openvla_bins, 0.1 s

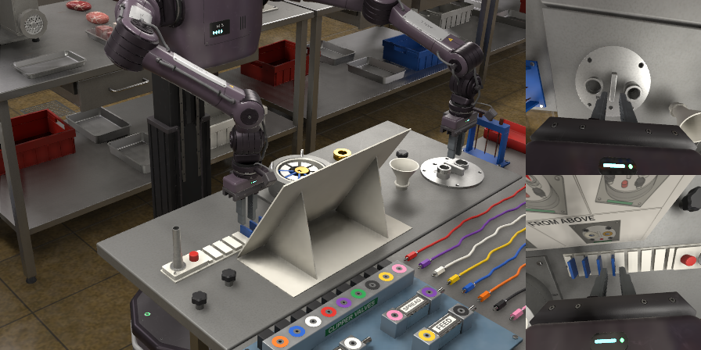R -39 100 1767, -1 88 48, -74 32 -59, 21. L 541 -64 2075, -1 88 48, -73 32 -60, 21. Base. Camera 1013, 1 -87 -49

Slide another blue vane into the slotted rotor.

128 132 130 128 128 128 48 128 128 128 128 128 128 49 128 128 128
